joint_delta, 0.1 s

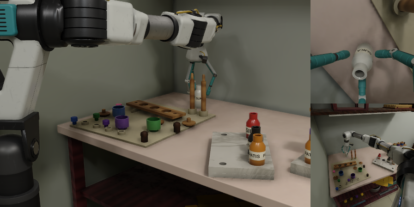R joints 80 39 -68 33 -109 79 89, 763 -453 63, 20 -5 -98, 12 99 -2, 56, tips 0 -34 200, 30 18 199, -30 17 199. Torso joints 370. Base. Camera -901 -482 467, 96 12 -26, 12 -99 -3

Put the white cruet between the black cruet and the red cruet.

R496498500497500495499499t500500500i500500500m500500500
